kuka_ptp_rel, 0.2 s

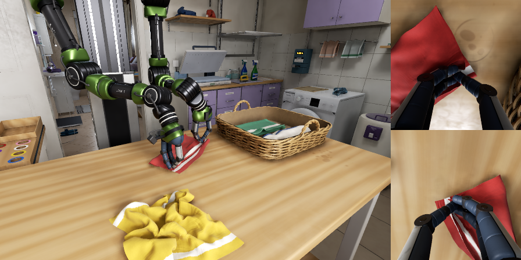R joints -34 19 69 -15 -52 -155, 553 77 899, -3 -1 -100, -96 -27 3, 0, tips 0 -5 144, 12 2 147, -12 2 146. L joints -2 -8 101 -39 -91 -94, 416 277 898, -1 -2 -100, 7 100 -2, 0, tips 0 5 145, 12 -4 147, -12 -4 146. Torso joints 778. Base. Camera 1123 -159 1263, -81 46 -36, 50 87 0

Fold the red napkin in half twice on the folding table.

R: PTP_REL {A1 0.11, A2 -0.07, A3 0.02, A4 0.07, A5 0.07, A6 -0.12}
L: PTP_REL {A1 -0.01, A2 0.05, A3 -0.41, A4 0.01, A5 0.27, A6 0.23}
L: GRIP(0.5)
